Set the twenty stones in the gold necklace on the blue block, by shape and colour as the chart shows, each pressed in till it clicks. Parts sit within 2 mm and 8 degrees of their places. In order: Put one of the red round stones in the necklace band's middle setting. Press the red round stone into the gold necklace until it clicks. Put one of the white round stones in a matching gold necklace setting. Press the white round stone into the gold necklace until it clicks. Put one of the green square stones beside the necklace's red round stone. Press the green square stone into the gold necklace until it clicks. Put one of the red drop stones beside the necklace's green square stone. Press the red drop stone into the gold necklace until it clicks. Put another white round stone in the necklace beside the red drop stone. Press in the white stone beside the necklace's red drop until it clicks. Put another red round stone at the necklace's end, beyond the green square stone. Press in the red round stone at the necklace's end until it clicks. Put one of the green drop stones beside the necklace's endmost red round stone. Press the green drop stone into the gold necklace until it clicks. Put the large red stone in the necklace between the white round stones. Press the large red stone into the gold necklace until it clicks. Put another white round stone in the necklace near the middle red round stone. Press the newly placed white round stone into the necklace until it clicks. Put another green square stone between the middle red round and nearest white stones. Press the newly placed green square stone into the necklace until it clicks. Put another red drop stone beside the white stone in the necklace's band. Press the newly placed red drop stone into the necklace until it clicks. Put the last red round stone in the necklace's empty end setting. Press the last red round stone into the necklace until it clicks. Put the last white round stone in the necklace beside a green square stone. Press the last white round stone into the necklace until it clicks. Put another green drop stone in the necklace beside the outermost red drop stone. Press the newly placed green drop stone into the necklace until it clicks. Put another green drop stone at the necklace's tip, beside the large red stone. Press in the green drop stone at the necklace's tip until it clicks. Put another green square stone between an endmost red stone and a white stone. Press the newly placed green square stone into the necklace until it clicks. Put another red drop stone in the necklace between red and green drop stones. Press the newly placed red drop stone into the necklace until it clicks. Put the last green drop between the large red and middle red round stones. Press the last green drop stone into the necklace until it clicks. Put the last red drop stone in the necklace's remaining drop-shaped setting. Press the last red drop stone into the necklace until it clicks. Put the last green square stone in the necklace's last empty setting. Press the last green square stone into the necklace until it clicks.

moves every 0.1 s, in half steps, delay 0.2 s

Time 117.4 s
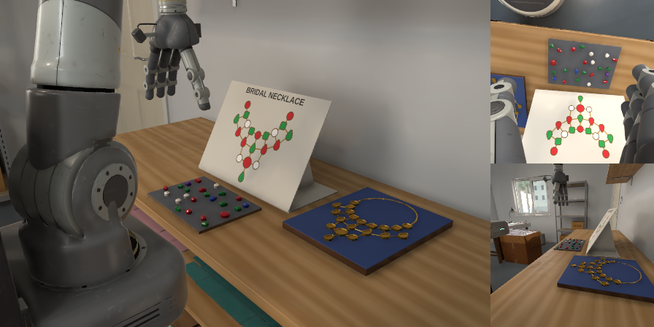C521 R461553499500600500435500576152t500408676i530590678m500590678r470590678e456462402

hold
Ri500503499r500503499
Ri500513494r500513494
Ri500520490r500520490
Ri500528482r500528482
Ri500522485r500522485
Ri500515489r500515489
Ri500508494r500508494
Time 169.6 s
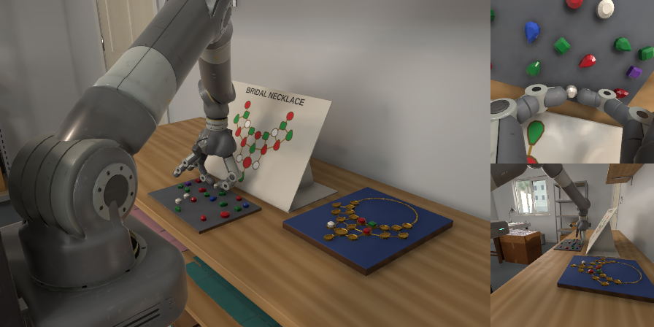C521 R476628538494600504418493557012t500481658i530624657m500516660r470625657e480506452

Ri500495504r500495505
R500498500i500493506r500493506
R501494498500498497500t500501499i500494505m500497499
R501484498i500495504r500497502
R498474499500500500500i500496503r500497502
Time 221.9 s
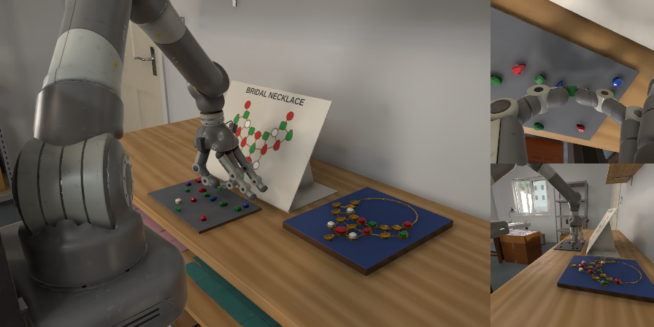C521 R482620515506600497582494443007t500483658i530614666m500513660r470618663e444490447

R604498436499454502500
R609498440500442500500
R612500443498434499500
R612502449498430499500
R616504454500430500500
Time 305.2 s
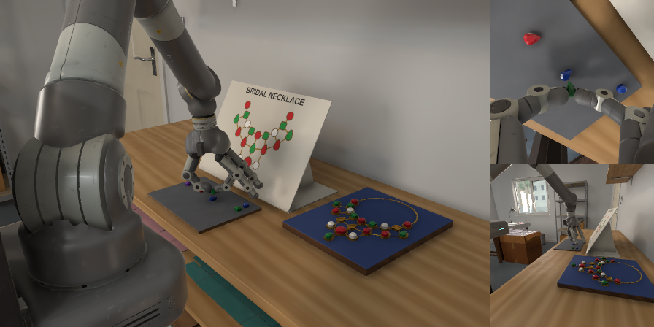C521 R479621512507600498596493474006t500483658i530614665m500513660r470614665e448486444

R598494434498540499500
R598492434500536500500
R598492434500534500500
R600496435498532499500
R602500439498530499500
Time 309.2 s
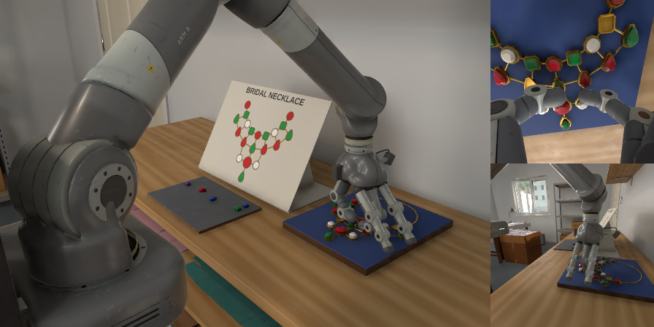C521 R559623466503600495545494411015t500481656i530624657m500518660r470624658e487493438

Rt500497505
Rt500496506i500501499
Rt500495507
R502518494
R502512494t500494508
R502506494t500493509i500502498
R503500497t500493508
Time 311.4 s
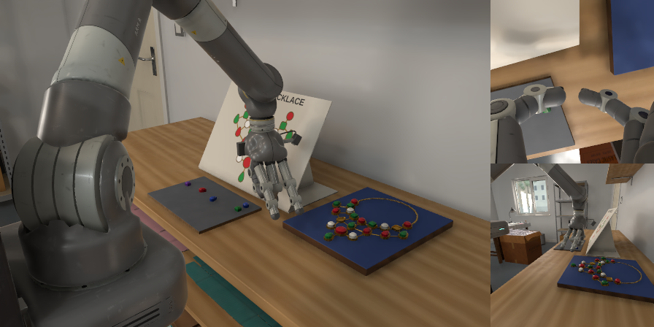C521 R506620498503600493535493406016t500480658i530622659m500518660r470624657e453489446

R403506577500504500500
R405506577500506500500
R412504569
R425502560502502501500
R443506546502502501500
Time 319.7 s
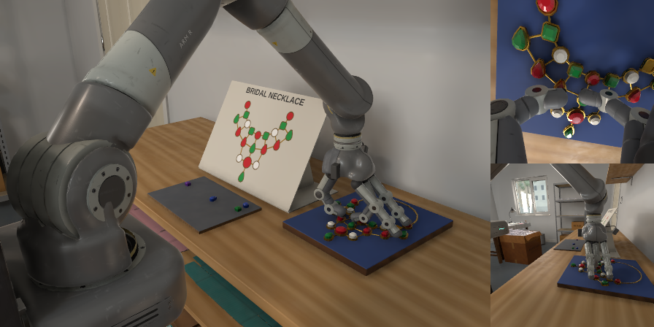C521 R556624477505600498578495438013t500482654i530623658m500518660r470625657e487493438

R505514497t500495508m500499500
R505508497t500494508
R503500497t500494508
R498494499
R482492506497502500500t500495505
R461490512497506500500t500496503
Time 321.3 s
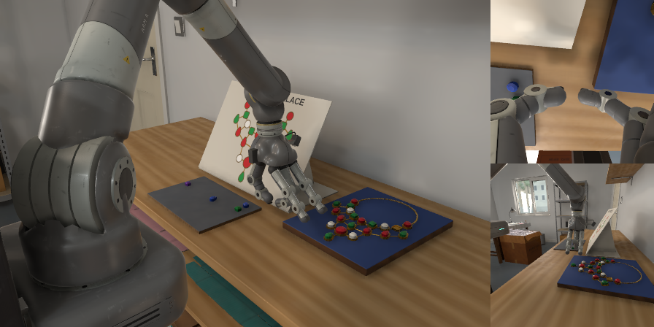C521 R511621492505600495565493424015t500480658i530623659m500518660r470625657e460485441

R437508530
R456510520502504501500
R478508510
hold
R500500500
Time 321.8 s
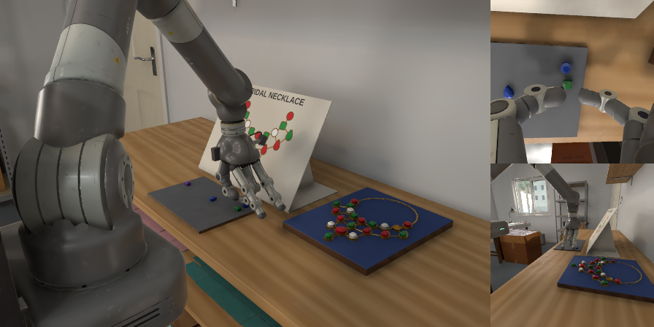C521 R492622500504600495561493421014t500480658i530623659m500518660r470625657e448486444

hold
R500500500
R500510500500498500500
R499518502
R499522502
R502518501
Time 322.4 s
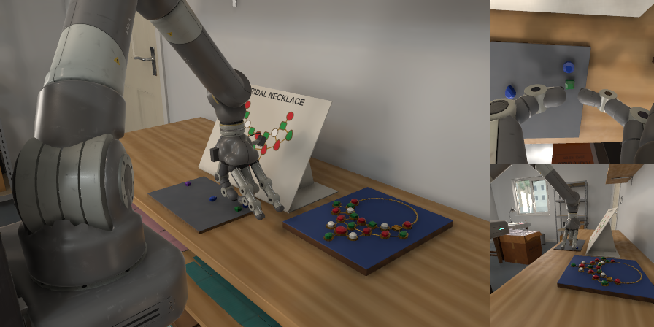C521 R492623501504600495561493421014t500480658i530623659m500518660r470625657e448487445

R500514500
R500510500
hold
hold
hold
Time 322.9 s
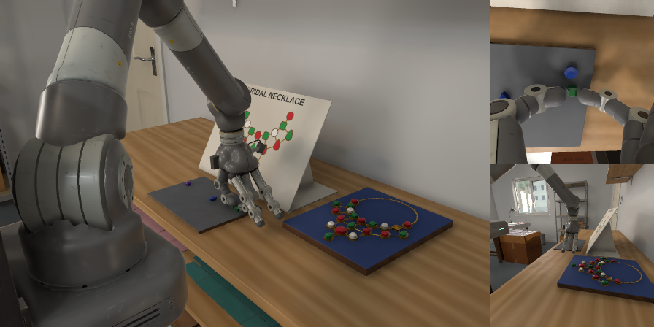C521 R492628501504600495561493421014t500480658i530623659m500518660r470625657e448490447

Rt500504500i500502498m500496500
Rt500505500m500495500
Rm500495500
Rt500504500m500495500
Rt500500499i500502498m500498499r500499501
Ri500500499m500497498r500495504
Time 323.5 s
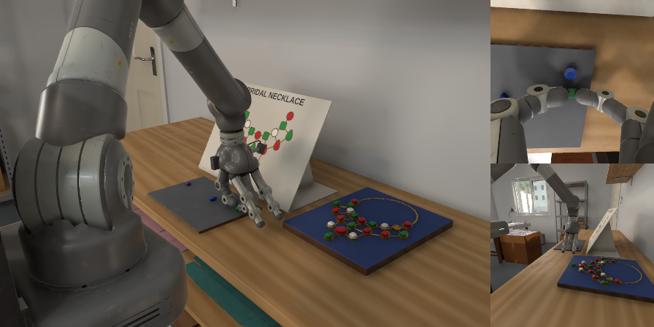C521 R492628501504600495561493421008t500483658i530622659m500514661r470625657e448490447

Ri500499501r500493506
R500496500t500502499i500499501m500497499r500493506
R500490500r500494505
R500480500
R503472497i500499500r500497502
R515472489
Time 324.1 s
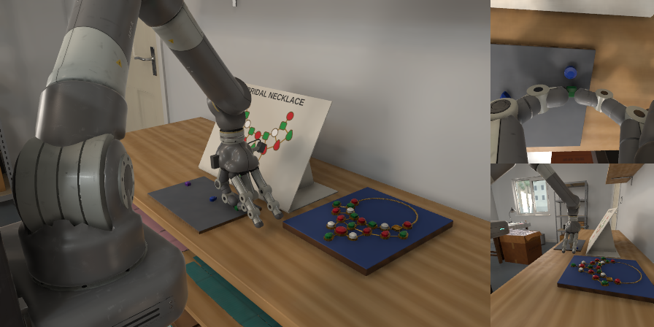C521 R492627501504600495561494421007t500483658i530620662m500513660r470617663e448489447

R533478480
R557488470i500496503
R578496461
R596494456
R606490453
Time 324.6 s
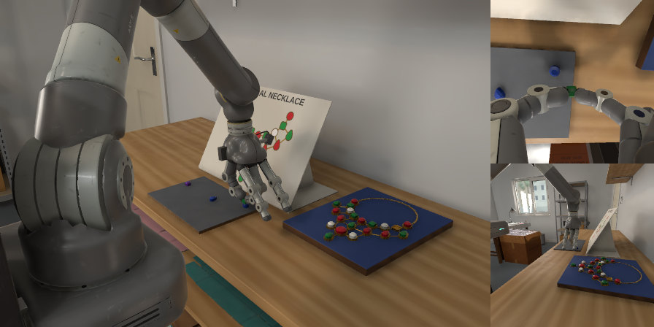C521 R499621497504600495561493421007t500483658i530618662m500513661r470614665e451485443

R609490456
R610494457498500499500
R613496460498498499500
R613498460
R613500460500498500500
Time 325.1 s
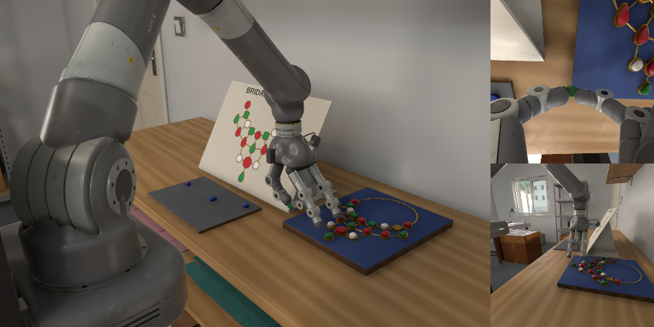C521 R524619486504600495561494421007t500483658i530614665m500513661r470614665e466486441

R615502461
R615504464
R612504464
R604504468501502498500
R591506473501506498500
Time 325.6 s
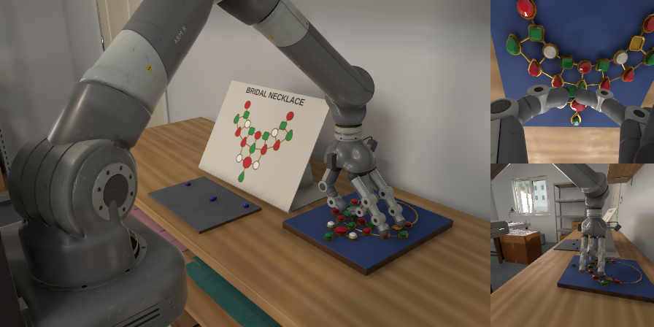C521 R559619474504600494563493422007t500483658i530614665m500513661r470614665e486493439

R569504480501508498500
R547502488501506498500
R524500494
hold
hold
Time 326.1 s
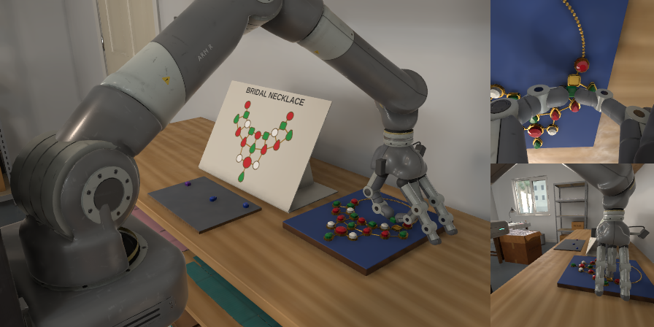C521 R581621468503600494559493420007t500483658i530614665m500513661r470614665e500503437

hold
R500508500
R499514502
R499516502
R500512500
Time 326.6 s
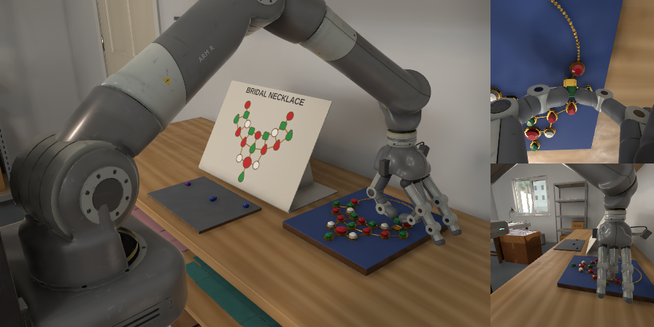C521 R582621467504600495559493420007t500483658i530614665m500513661r470614665e500503437

R500508500
R500506500
R500504500
hold
hold
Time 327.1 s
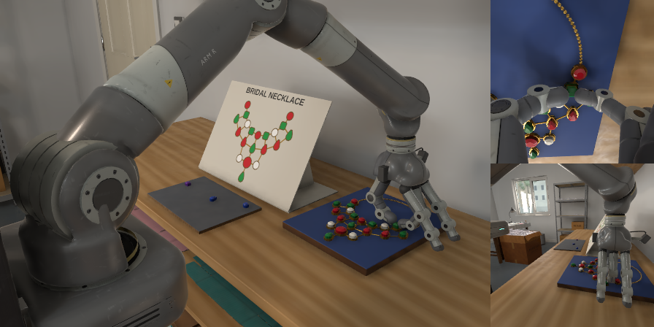C521 R582624468504600495559493420007t500483658i530614665m500513661r470614665e501505438

R500502500t500501500
Rm500499500
Rt500499500m500501500
R500498500t500498500m500503500
R501494498t500496500m500504500
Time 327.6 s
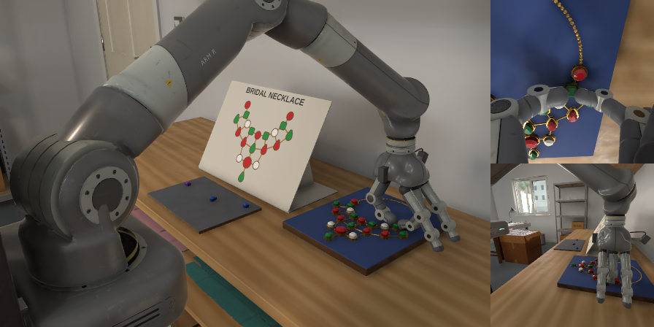C521 R582625468504600495559493420007t500483658i530614665m500513661r470614665e501505438

R503488497i500502499m500505500r500502499
R509486487i500506495m500503500r500506496
R513490479i500508494r500507494
R513498479i500507494r500506494
R509504487i500505496r500505496
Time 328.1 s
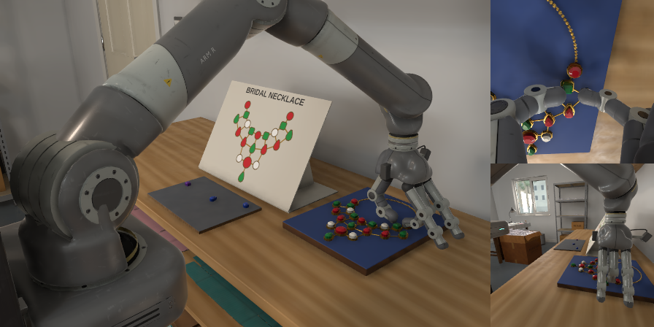C521 R583623467504600495559493420015t500480658i530616664m500518661r470617664e501504437

R504512495i500502498
R500518500i500503497r500502498
R499522502t500500501
R500524500t500499502i500503497
R501522498i500504496r500501499
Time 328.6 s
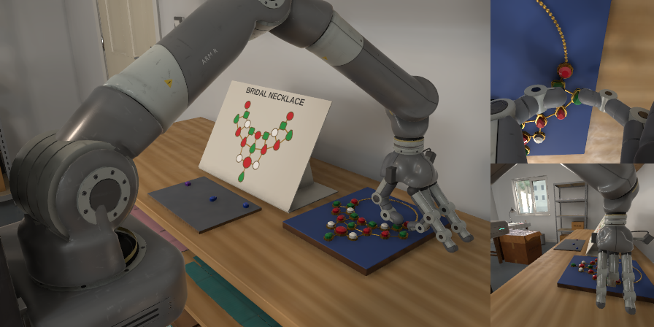C521 R584623464504600495559494420014t500481655i530622659m500518661r470624658e503504436

Rt500496505
Rt500496506
Rt500495507
Rt500489507m500505500
R503514497t500478506m500515499
R503508497t500469511m500522507
R500500500t500457519m500525518
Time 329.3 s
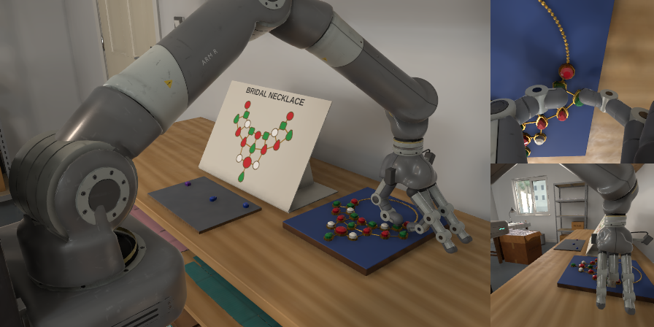C521 R584624464504600496559494420016t500481655i530622660m500520660r470624657e503505436

R495490506t500447518m500521515
R492476506t500442511m500522509
R495460506496498499500t500464503m500527503
R490454505498492499500t500479500m500527502
R480464514500482500500t500488501m500530501
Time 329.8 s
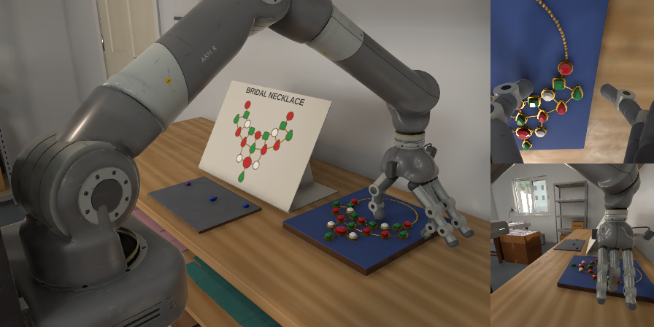C521 R584619464504600495559494420107t500424674i530622660m500555677r470624657e502503435

R465462525498470499500t500494502m500520500
R450450537498460499500t500496502m500512500
R438440542499452502500t500499501
R435438545499448502500m500501500
R433442548499446502500
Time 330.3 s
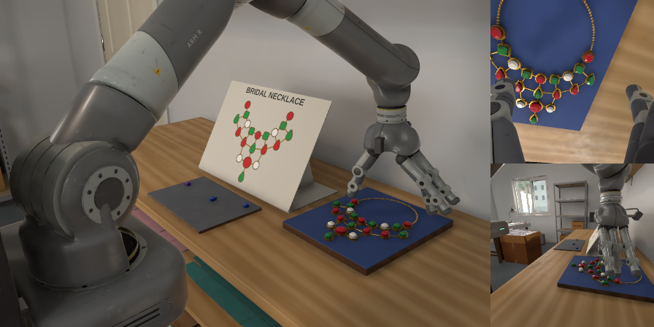C521 R575606470506600496578492438152t500407676i530622660m500590678r470624657e494493433

R431446547499446502500
R437452543499450502500
R448462537502458501500
R461474527500468503500
R477484517499480502500
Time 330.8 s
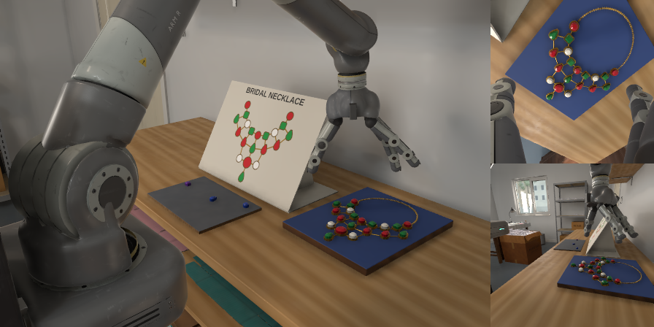C521 R557591483508600499598492484152t500407676i530622660m500590678r470624657e483482428

R489492509
R497498503500498500500
R500500500
R500500500
hold
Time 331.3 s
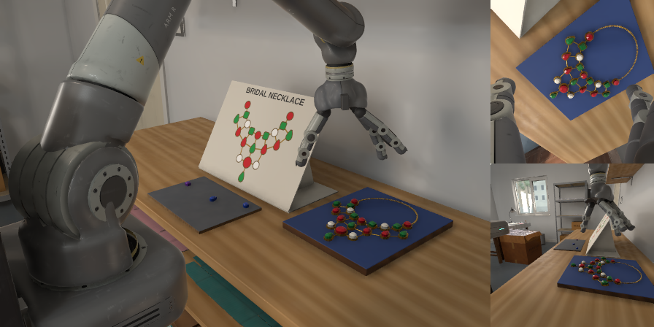C521 R553588486508600500600492497152t500407676i530622660m500590678r470624657e480479427

hold
hold
hold
hold
hold
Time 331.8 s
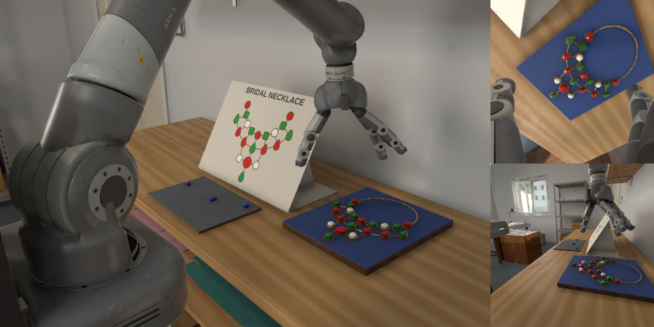C521 R553588486507600500600493497152t500407676i530622660m500590678r470624657e480479427

hold
hold
hold
hold
hold
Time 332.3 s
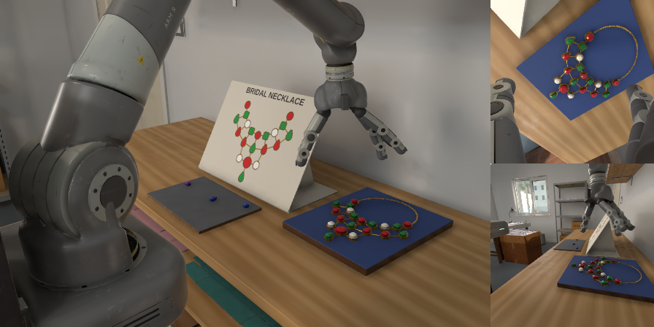C521 R553588486507600500600493497152t500407676i530622660m500590678r470624657e480479427

done
